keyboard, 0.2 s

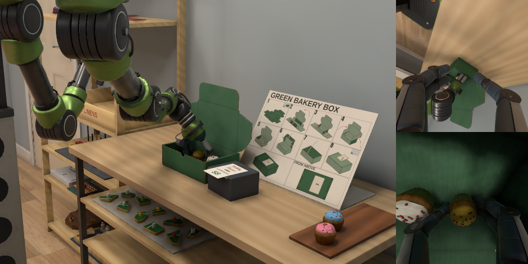R 12 589 1682, 20 94 28, -82 0 58, 42, tips 0 -30 146, 12 29 147, -12 30 147. L -247 410 1773, 42 85 -31, 34 18 92, 44, tips 0 31 146, 12 -30 146, -12 -30 147. Base. Camera 614, 0 28 96, 100 -1 0

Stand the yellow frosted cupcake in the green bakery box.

R> a1 x2
